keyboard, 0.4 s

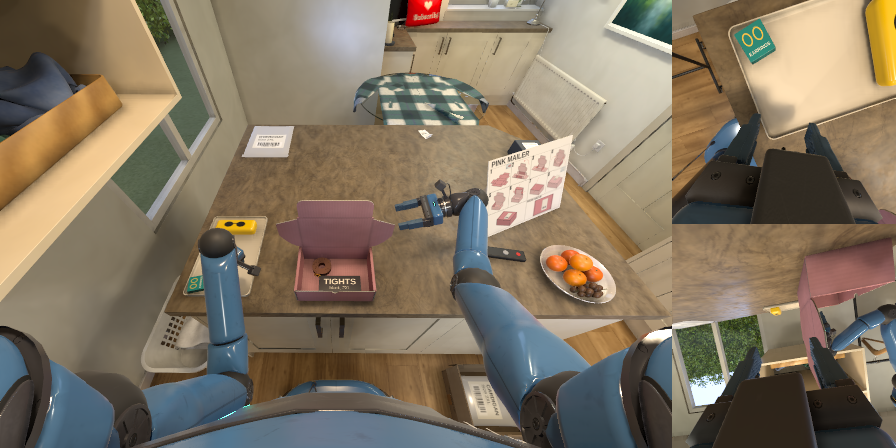R 215 611 517, -94 35 0, 0 0 -100, 70. L -326 680 345, -23 96 15, 49 -2 87, 65. Base. Head 0 52. Camera 1686, 0 78 62, 100 0 0

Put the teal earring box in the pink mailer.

L> a56 f5 w2 i3 q28 j1
